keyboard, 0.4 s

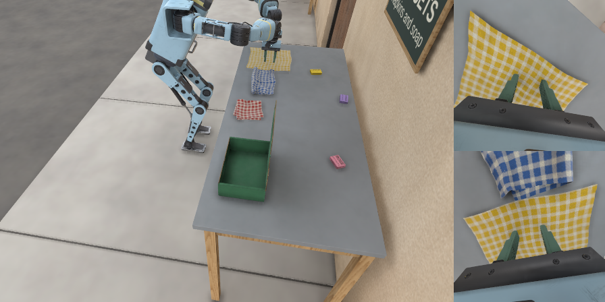R 264 934 1718, 0 100 1, -98 -1 17, 45. L 289 934 1878, 0 100 0, 99 0 14, 44. Base. Camera 973, 0 71 70, 100 0 0

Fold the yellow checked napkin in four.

R> f13 w1 e1 L> f13 e14
